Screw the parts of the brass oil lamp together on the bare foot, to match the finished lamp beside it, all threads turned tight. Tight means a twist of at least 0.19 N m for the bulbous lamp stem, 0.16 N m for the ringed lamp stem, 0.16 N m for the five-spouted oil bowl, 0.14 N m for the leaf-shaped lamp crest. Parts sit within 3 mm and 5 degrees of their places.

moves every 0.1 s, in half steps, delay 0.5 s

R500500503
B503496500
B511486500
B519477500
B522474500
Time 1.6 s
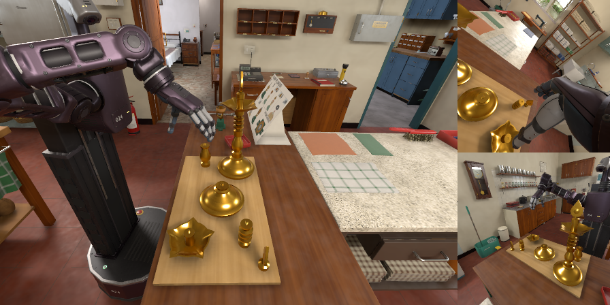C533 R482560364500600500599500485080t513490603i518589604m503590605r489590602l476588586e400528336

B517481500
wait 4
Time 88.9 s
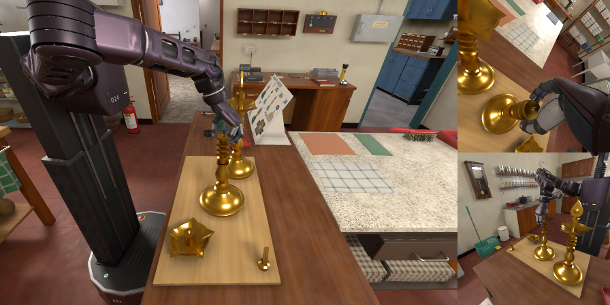C533 R502577388475597499597525501041t513513604i520567605m505567605r492534555l482532549e443509343

R495498503500376500500e532516529
R496500505500376500500e537496542
R497500502500378500500e536476551
R497498502500392500500e535464556
R497496502500412500500e525458553
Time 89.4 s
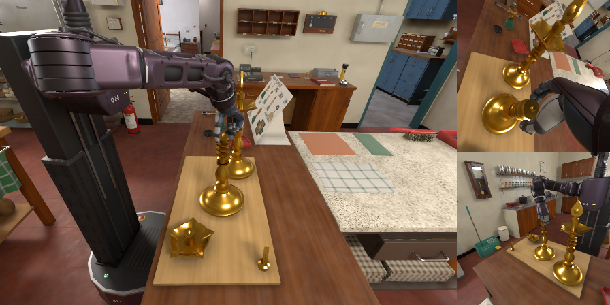C533 R502577388487597479549525584041t513513604i520567605m505567605r492534555l482533550e444521339

R497498502500448500500
Re504484517
R498500501499496498500
hold
hold
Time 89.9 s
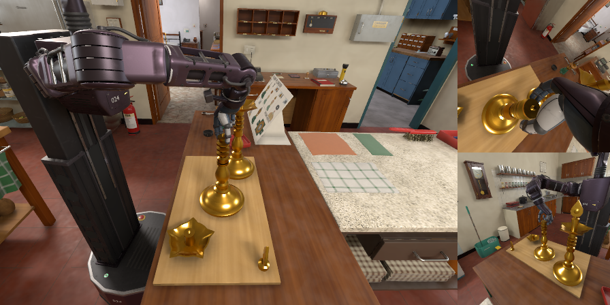C533 R502577388511597479454524586041t513513604i520567605m505567605r492534555l482533550e453519350

R497500502500502500500t500512500i500489500m500489500
R498500501500504500500i500488500
R498500501500508500500t500511500i500489500m500489500
R500500500498514501500t501504499i500501500m500497499
R500500500498532501500t501508498i499501499m499496498r500500498l500500498
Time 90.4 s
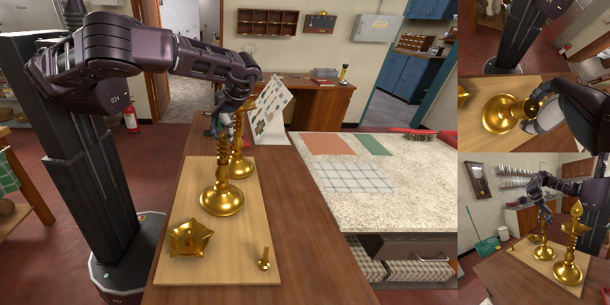C533 R502577388516597482436524573041t513513604i520567605m505567605r492534555l482533550e454515354

R503502500500554500500t502510497i499500499m499495497
R501500502499584498500t502515497i499493499m499489498r500500497
R500500503499608498500t501514497i500492499m500487498l501500498e466498455
R500500503499620498500t501515496i500491498m500487497r500501498e461502452
R500500500500622500500t501518495r500501498l501501498e464498459
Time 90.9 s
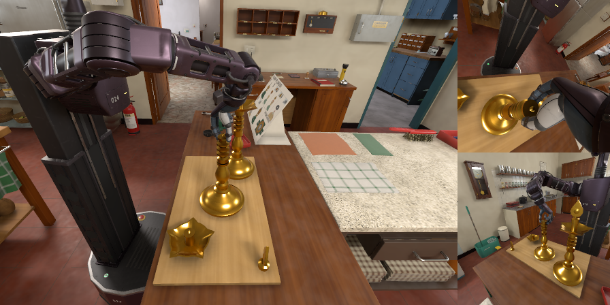C533 R502577388515597481439524576029t512518605i520558606m506562607r492534555l482533550e454515354

R500500500498622501500t502519495m500487496e465486471
R500500500497622500500t503520494m499486496r500501498l500501498e472482481
R498500501497624500500t503521494i499492498
R497500500497622500500t504523493m499485495e490476502
R498500501498620501500e501498502
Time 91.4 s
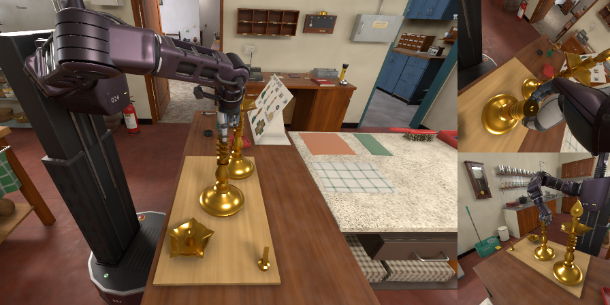C533 R502577388499597476505524597028t512519605i520557605m505563606r492534552l482533547e448514346

R498500501498624501500t504525492i499490497m500484495r500501499l500500499e510504508
R498500501498624501500
R497500502498622501500t504527491i498490497m500483495r500501499
R495500503498622501500t505528490i498489497m499482494r500500499e530466557
R495500503498624501500
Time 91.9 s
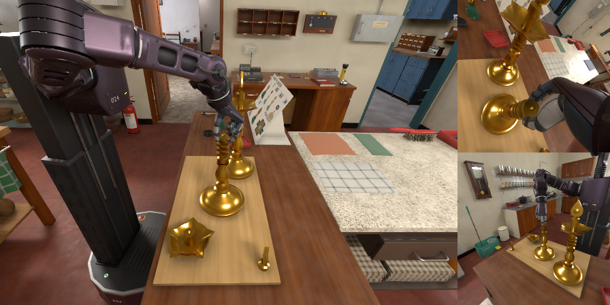C533 R502577388477597491590524536028t511520605i520557605m505563606r492535549l482535545e442509342

R496500505500622503500e532464573
R498500504500624503500e531470576
R496500505500622503500e529470580
R496500505500622503500e526482572
R499500506501624502500e523488567
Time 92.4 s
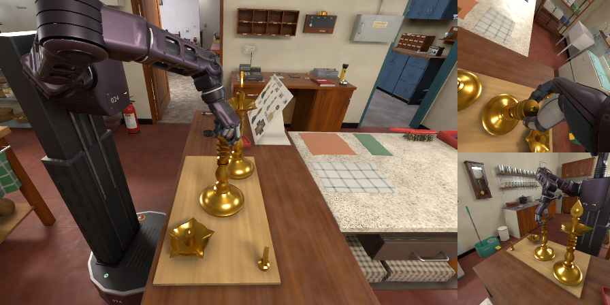C533 R502577388480597514582524448027t510520604i520556605m506563606r492536548l482535544e446506348

R499500506500620500500
R499500506500606500500e517508535
R499500506502584499500e511504526
R501500504502550499500
R502500503502520499500
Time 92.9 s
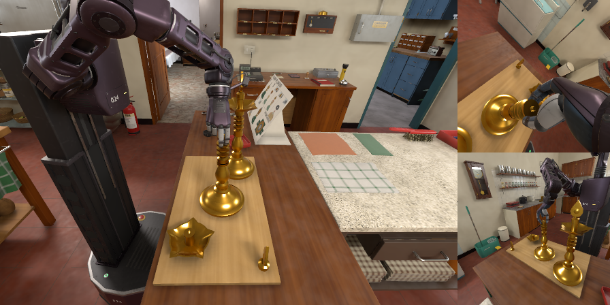C533 R501577388501597524497524403027t511520604i520557605m505563606r492536548l482535544e452498366

R502500503
hold
hold
R502500503502496499500t503515496i499494498m500490497
R502500503502488499500t500499500i500499500m500499500
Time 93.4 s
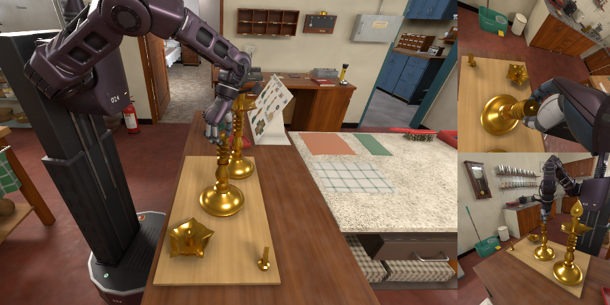C533 R501577388517597515428523434027t511520604i520557605m505563606r492536548l482534544e456499375

R502500503502468499500t500498500i500502500m500502500
R504500502502444499500t500496500i500504500m500505500
R504500502502414499500t500492500i500508500m500508500r500500501l500500501e485482486
R501500502502392499500t501493500i500508500m500504500r500498503
R500500503500382500500t501496500i501507500m501499499r500497503l500499505
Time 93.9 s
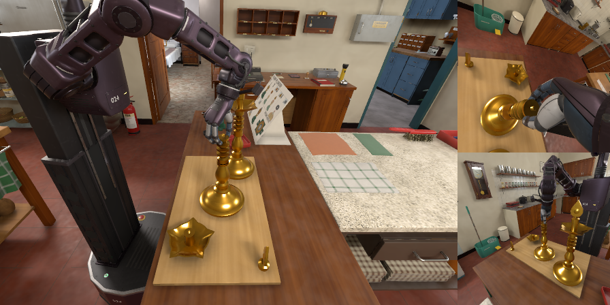C533 R501577388517597516429523434028t512519604i520558605m505563606r492536548l482535544e456499375

R500498503500380500500t501500500i500502500r500498503
R500498503500378500500i500499500r500499503l500500503e473510433
R501498504502378499500m500499500r500500502l500500501e473528416
R501500504500378500500r500500502l501499502e473548406
R501500504500380500500r500501503e476560410
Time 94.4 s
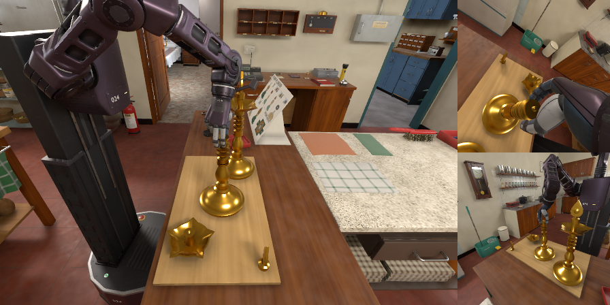C533 R502577388504597524482524405043t512512605i520566605m505570606r492535550l482534545e454496372

R501500504500380500500r500500501
R501498504500378500500r500501501
R498498504500376500500
R498498504502376499500
R498500504503378500500
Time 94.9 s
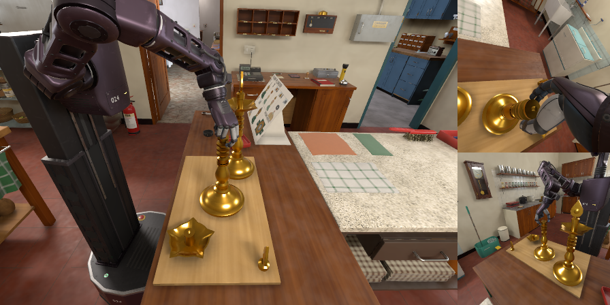C533 R502577388481597516573524436041t513512605i520566605m505567605r492533554l482533550e447500356

R498500504501380502500
R498500504500378500500e511540495
R496500505500378500500
R496500505500376500500e527528518
R495500503500376500500e534522528
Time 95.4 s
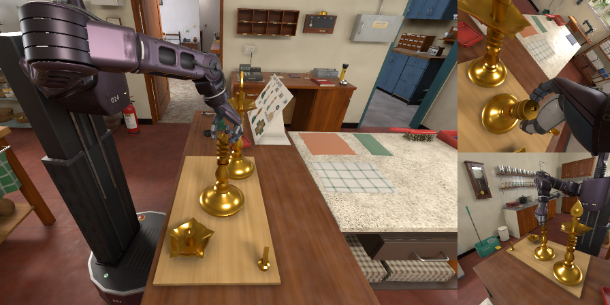C533 R502577388477597492592524531041t513512605i520566605m505567605r492534555l482533550e442512341

R497500502502378499500e535496539
R495500503500378500500e537474552
R497498502500392500500e532462556
R497498502500412500500e525460553
R498498501500446500500
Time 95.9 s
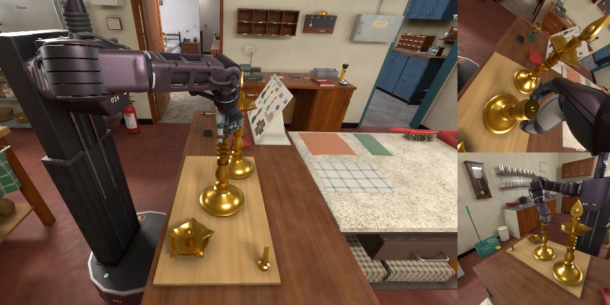C533 R502577388494597476520525595041t513512605i520566605m505567605r492534555l482533550e446522340

hold
hold
hold
hold
R498498504499502498500t500512500i500488500m500488500
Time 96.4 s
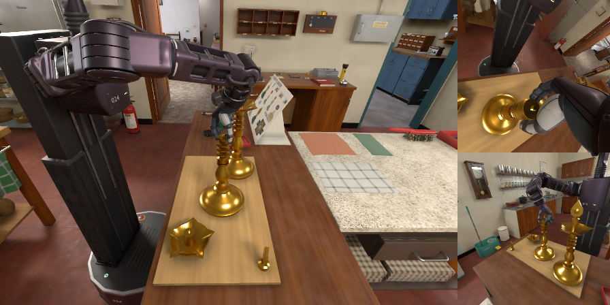C533 R502577388515597482439524575041t513512605i520566605m505567605r492534555l482533550e454517352

R498498504499504498500e498492501
R498498501500508500500t500509500i500492500m500491500
R500500500500512500500t501505498i500501499m500497498l500500499
R500502500500532500500t502516495i499498498m499493496r500500498l500500498
R501500502499554498500t503524491i499492497m499487494
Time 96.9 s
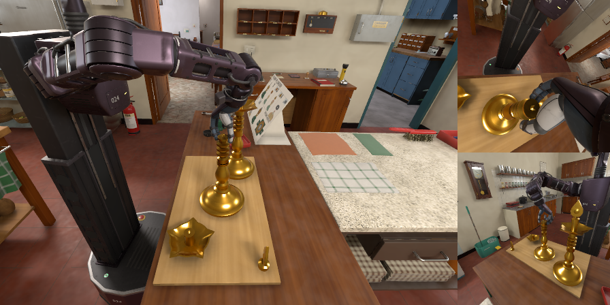C533 R502577388515597482436524573041t513513605i520566605m505566605r492534555l482533550e454516354

R501500502499584498500r500500497l501500498
R500500503499608498500t502520494i499490498m500484496l501500498e466500455
R500500503497620500500t501517495i499491498m500486496r500500498e462502453
R501500502497622500500t502520494i499491498m499485496r499500498l500500498
R501500502499622498500t503523493i499491498m499484495r499500498l500500498e466484472
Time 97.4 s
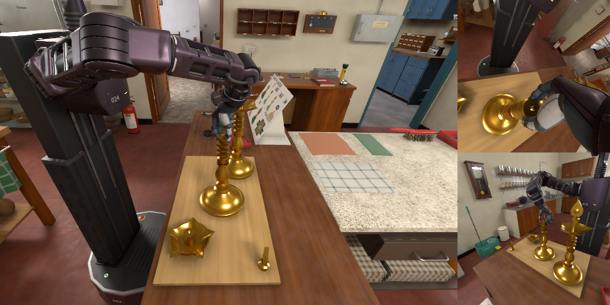C533 R502577388512597480448524582029t512520604i520559605m505564605r492534554l482533549e454515353

R500500500499624498500t504525492i498490498m499483495r500500498e470484477
R500500500500622500500r500501498l500500498e480478492
R500500500498622501500r500501498e490476502
R498500501498622501500e502490506
R498500501498624501500e512500511
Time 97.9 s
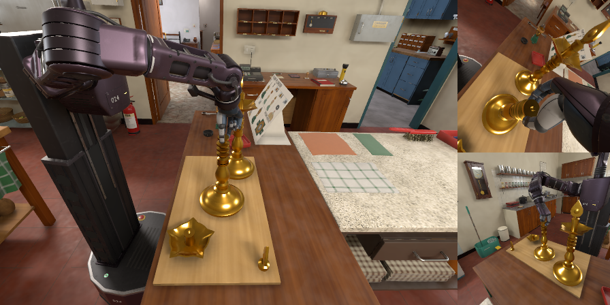C533 R502577388491597477534525591028t512520604i520557604m506564605r492534551l483533546e446514344

R498500501498622501500
R498500501498622501500i499490497r500501499l500501499
R497500502498624504500e530468557
R497500502500624503500
R497500502500624503500e533466572
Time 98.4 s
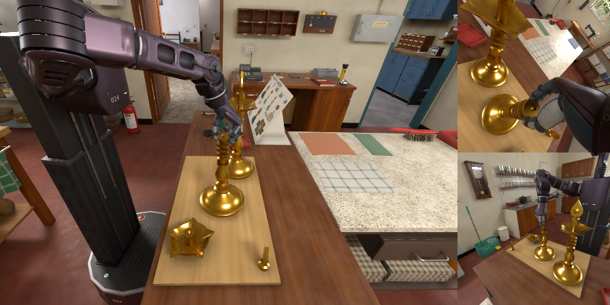C533 R502577388476597497596524516028t511520604i519557605m505564606r492535548l482533544e442509342

R495500503500622503500e531466576
R496500505500624503500e527466581
R496500505501622502500e524478576
R496500505501624502500e522490566
R497500507503620500500
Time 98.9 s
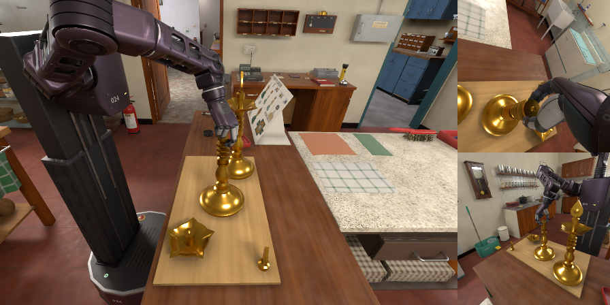C533 R502577388486597519563524426027t511520604i520557605m505563606r492535547l482534543e447505351

R499500506503606500500e519508533
R499500506503586500500e513502530
R500498507503550500500
R501498504503520500500
hold
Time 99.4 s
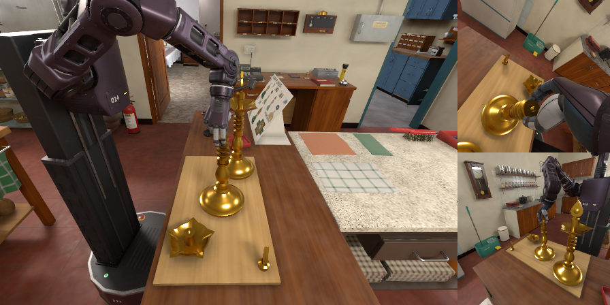C533 R501578388509597522467523408027t511520604i520557605m505563606r492535547l482534543e454498369

hold
R501498504502496499500t504519495i499493498m500487496l500501500
R501498504502490499500t501506499i500497500m500495499
R501498504502468499500t500499500i500501500m500501500l500499500
R502500503503444498500t499497500i500503500m500503500l500499500
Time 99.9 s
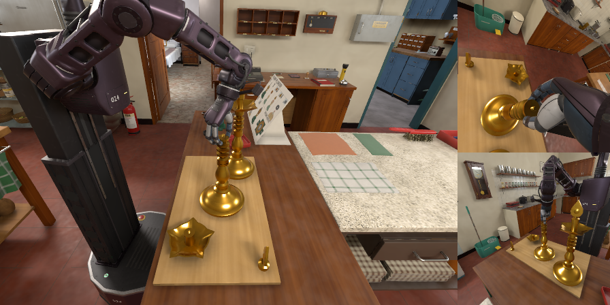C533 R502578388517597515427523435027t511520604i520557605m505564606r492535547l482534543e456499375

R502500503503414500500t500495500i500505500m500506500e485486486
R502500503503394500500t501492500i500507500m500505500r500500501l500500502
R501500504500380500500t501495500i500508500m500500499r500499505
R501498504500378500500t501498500r500500504l501499505
R500498503500378500500t501500500i500501500r500499502e474508435
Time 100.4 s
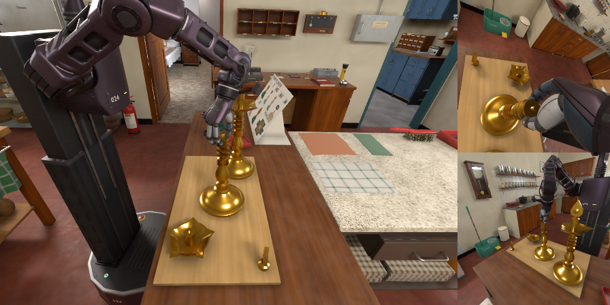C533 R502577388515597517437523426030t511519604i520559605m505564606r492535547l482534543e456499375

R500498503500380500500m500499500r500498503e473528416
R500500503502380499500e475546408
R501500504502378499500l500500501e473558409
R501500504500380500500r500500501l500500501
R501500504500380500500r500501501l500500501
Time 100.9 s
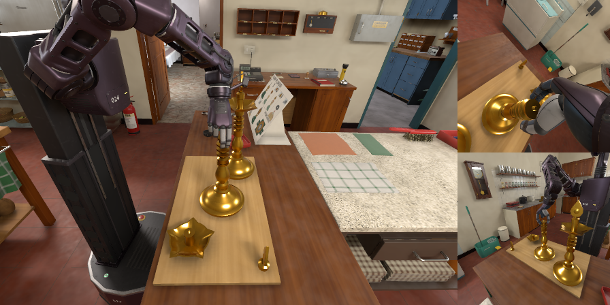C533 R502578389494597523522524406042t512512604i519567605m505567605r492535551l482533547e451496368

R499498506500378500500
R498498504500378500500r500501501
R498500504500378500500l500500501
R498500504500378500500
R498500504500378500500
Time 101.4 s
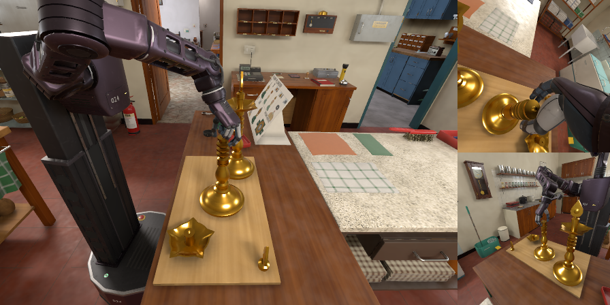C533 R502578388476597507592525471041t512512604i520566605m505566605r492533554l482532549e445506348

R497500502501378502500e521540505
R495500503501376502500e526528516
R495500503502376499500e534518528
R495500503502374499500e535496539
R497500502500378500500e537474552
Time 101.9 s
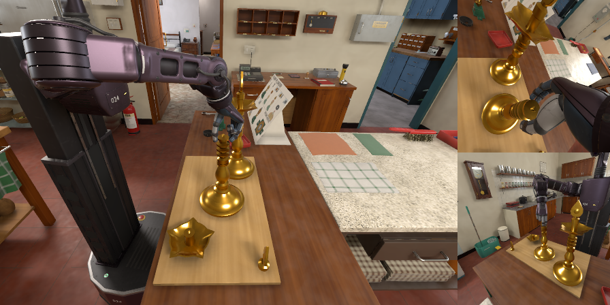C533 R502577388482597483572525565041t512512604i520566605m505566605r492534555l482532550e442517339

R497496502500392500500e535464556
R497498502499412498500e528460554
R498498501499446498500
R498498501
hold
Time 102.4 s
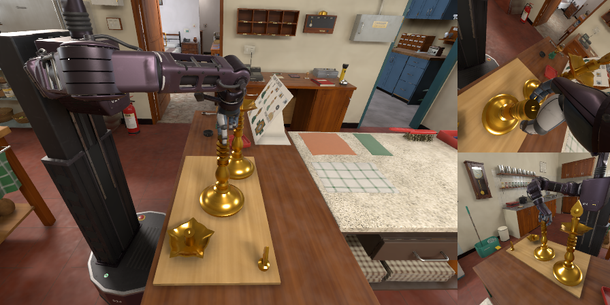C533 R502578388505597477480524595041t512512604i520566605m505566605r492534555l482532550e449523344

hold
hold
R498500504500502500500t500512500i500489500m500488500
R498500504500504500500
R498498501500508500500t500511500i500489500m500492500
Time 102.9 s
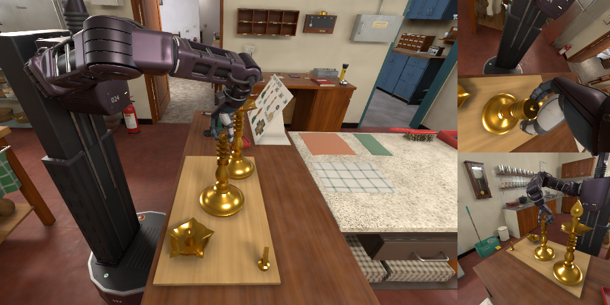C533 R502577388516597482435524572041t512512604i520566605m505566605r492534555l482532550e454516354

R500500500500514500500t501504499i500501500m500497498l500500499e497492500
R500500500500532500500t502515496i499498499m500492496r500500498l501500498
R501500502497554500500t503524492i499493497m499487494
R501500502497582500500t503519494i499494498m499488496r500500497l501501498
R501500502499600498500t503515495m500488496l501500498e469500459
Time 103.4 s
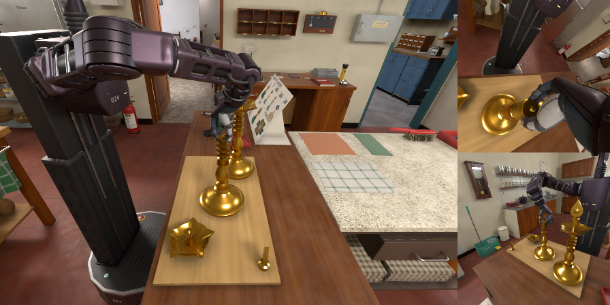C533 R502577389516597482437524574029t512518605i520558605m505562607r492534555l482532550e454516353

R501500502499612498500i499495499r500500498e463508450
R501500502499616498500t503518495i499494499r500500498l500500498
R500498500499614498500t503520493i499493498m500486495r500500498l500500498e467480474
R498498501497614500500t503522493i499492498r500500498e471482479
R498500501498614501500t503525492i499489497m499483494r500500498l500500498e480490485
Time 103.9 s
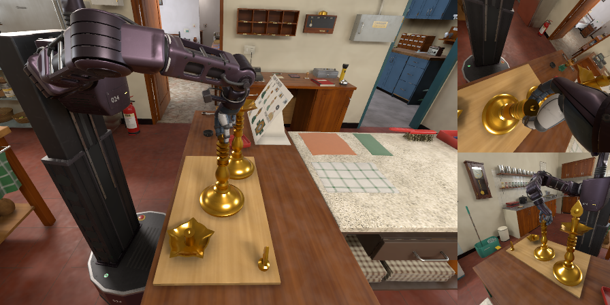C533 R502578388506597476474524594028t512520604i520558605m505563606r492534553l483533548e451514351

R498498501498616501500r499500498e487488495
R498498501497616500500e495486503
R498498501497616500500
R497498502497616500500r500501499l500501499e513488518
R497498502498616501500
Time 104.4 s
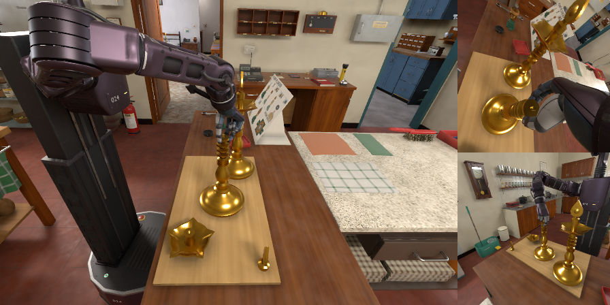C533 R502578388484597482563524574028t512520604i520558604m505563605r492534550l483533545e443512342

R497498502498614501500
R497498502497616502500e531472554
R498498504498616504500
R498498504500614503500e530466567
R498500504500608503500e525464570
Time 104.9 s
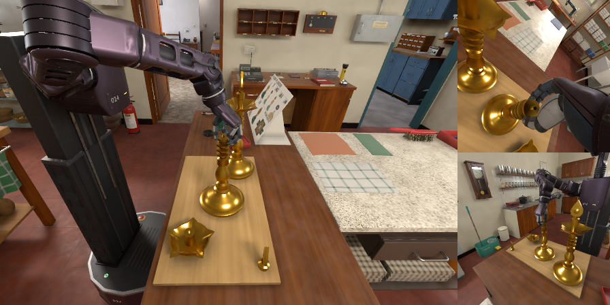C533 R502578388477597506595524479027t511520604i520557604m504563605r492534548l482534543e443509344

R498498504498602501500e522466570
R498498504498586501500
R498498504501568502500e513488540
R498498504501554502500t507524492i498490498m500482495r500501499l500501500e508488536
R498498504501542502500
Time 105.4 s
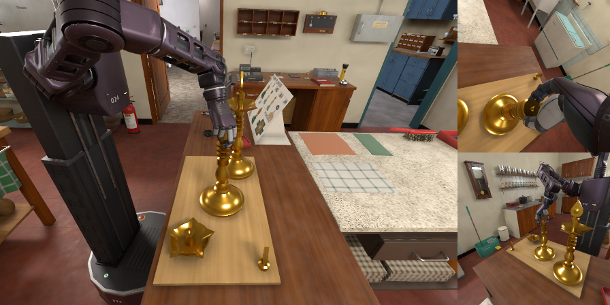C533 R502578388489597522545524414027t511520604i520557604m504563605r492535548l482534543e449504354

R499498506500524500500
hold
R498500504503502500500t510525492i498490497m499481494r500501500
hold
hold
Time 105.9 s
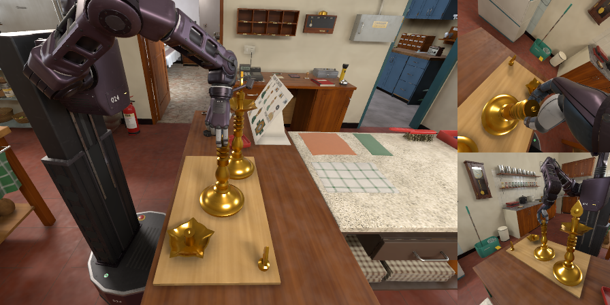C533 R502578388504597523486523404027t509521604i520556605m505564606r492535547l482534543e453499368

R499498506503516500500t511525492
R499498506503532500500e505502511
R499500506503540500500e505498518
R497500507502540499500t512525491
R499498506503528500500
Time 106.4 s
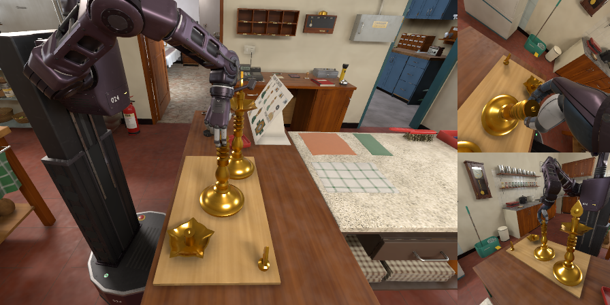C533 R502578388505597523479523405027t508521604i520556605m505564606r492536547l482535543e454499369

hold
R499498506503504500500
Rt514525491m499481493
hold
R498498504503496500500t508513497i499495498m500490497
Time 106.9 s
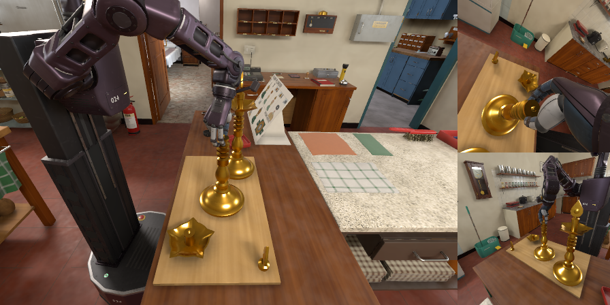C533 R502578388511597520457523413027t509521604i520556605m505564606r492536547l482535543e455498372

R498500504503484500500t499500500i500499500m500499500
R500498503503476500500t500498500i500502500m500502500
R500496503502472499500t499496500i500504500m500505500
R500492503502474499500t501488499i500510500m500511499r500500501l500500501
R500486503500478500500t502484500i500518500m500512499r500500503l501498502
R496470498500482500500t503488500i500513500m500506499r500498505l500498504
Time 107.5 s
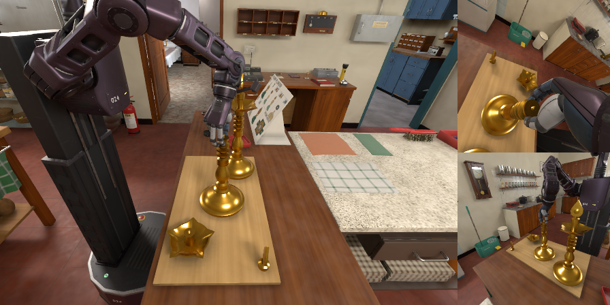C533 R502578388510597521457523413027t509521604i520557605m506564606r492536547l482535543e455499372

R493448490500484500500t503494501r500499503l500499503e476470490
R490446482497476500500m500499500r500498504l500500502
R486466476496460501500m500499500r500499504l501500501
R484492470493442500500r500499503l500500501
R483506465493428500500l500500501
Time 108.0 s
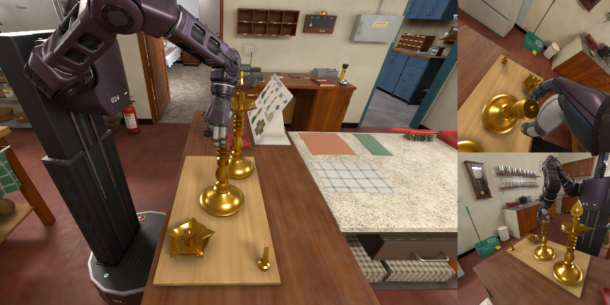C533 R502576388505597523476524406054t510507604i520572605m505575605r492536549l482534544e453497370

R481514462494422499500r500500501l500500501
R478518462493420497500l500500501
R478522462493420497500l500500501e454528417
R476524463494420495500l500500502e451554402
R478528462494420495500e445578390
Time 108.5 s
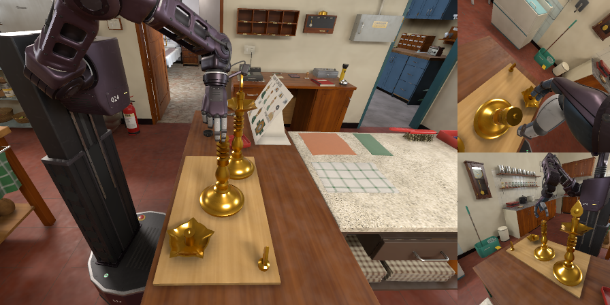C533 R499568382498598521509521403059t512503605i520575605m505575605r492534555l482533548e447492364

R477530460495420493500e438596394
R478534462495420493500e431604405
R478536462498420494500e419604415
R478538462500420493500e415602430
R477542460500422493500e416594446
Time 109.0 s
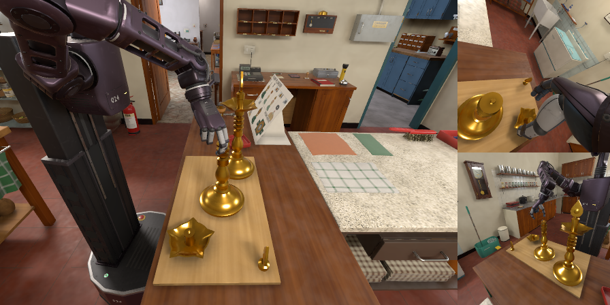C533 R494574372489599511569515430059t512504605i520575605m505575605r492534556l482533550e436497346

R477546460499420491500e423570464
R477548460500420493500
R478552462503420493500
R478558462503418493500
R481564462504418492500
